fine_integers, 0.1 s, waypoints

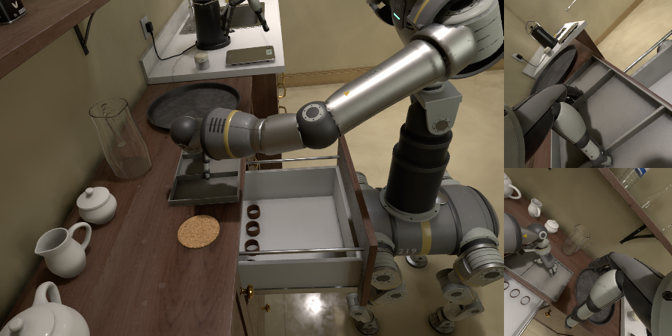R 532 18 597, 0 0 -100, 100 0 0, 81, tips 13 -10 103, 18 89 104, 3 90 105, -11 90 102, -24 88 86. L 672 118 264, 0 -1 -100, -2 100 -1, 81, tips 13 16 100, 17 -95 101, 4 -94 104, -11 -94 100, -24 -86 87. Camera 457 884 860, 10 -77 -63, -99 -4 -11
53159,1817,59718,22193,22225,12,8060,1253,-1036,10329,1775,8900,10427,330,8963,10528,-1055,8991,10218,-2367,8785,8576,67180,11790,26429,-320,31407,-87,8060,1291,1593,10032,1745,-9454,10095,377,-9355,10352,-1073,-9390,10003,-2367,-8637,8665

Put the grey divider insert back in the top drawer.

53209,1839,59754,22215,22224,-5,8060,1252,-1034,10330,1776,8898,10428,330,8961,10529,-1056,8989,10218,-2367,8783,8577,66784,11900,28762,-408,31414,-46,8060,1457,-2993,10287,1656,-6498,10671,385,-7685,10565,-1061,-8632,10206,-2365,-8605,8699
